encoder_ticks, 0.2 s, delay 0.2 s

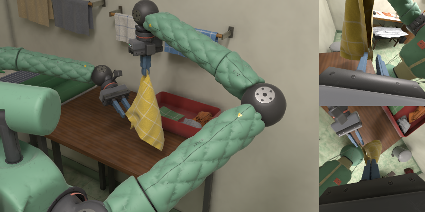R joints 118 29 -80 103 -60 105 -161, 620 -2 380, 0 0 -100, 88 -47 0, 2. L joints 119 54 -114 121 -11 49 100, 584 62 204, -32 -85 -41, -94 35 0, 24. Torso joints 456. Camera -357 -710 903, 73 48 -48, 56 -83 2
3392,2373,1134,3221,1367,3247,213,2,3403,2662,747,3424,1927,2601,3183,24,456

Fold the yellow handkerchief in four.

3392,2373,1134,3221,1367,3247,213,3,3399,2656,748,3426,1927,2592,3183,24,456
